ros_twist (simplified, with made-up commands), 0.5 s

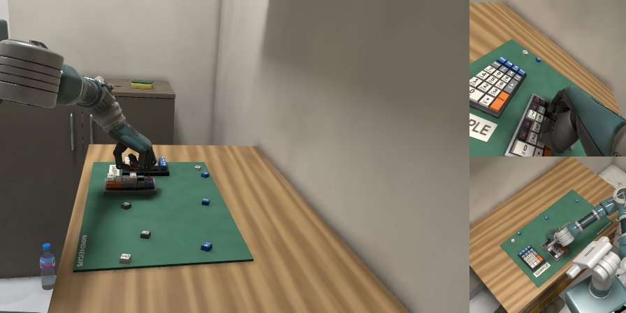R 462 -26 51, -7 0 -100, 99 8 -7, 9, tips 18 30 106, 17 65 109, 7 43 74, -10 40 66, -22 39 59. Base. Camera 634 -1065 463, 8 95 -32, 99 -5 9

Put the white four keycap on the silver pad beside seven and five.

twist: {linear: {x: 0.195, y: 0.199, z: 0.001}, angular: {x: -0.02, y: -0.07, z: -0.50}}
gripper: {position: 0.009}
thumb: {thumb_x: 0.000, thumb_y: 0.000, thumb_z: 0.000}
index: {index_x: 0.001, index_y: -0.002, index_z: -0.001}
middle: {middle_x: 0.000, middle_y: 0.000, middle_z: 0.000}
ring: {ring_x: 0.000, ring_y: 0.000, ring_z: 0.000}
little: {little_x: 0.000, little_y: 0.000, little_z: 0.000}
cmd_vel: {linear: {x: 0.000, y: 0.000}, angular: {z: 0.000}}
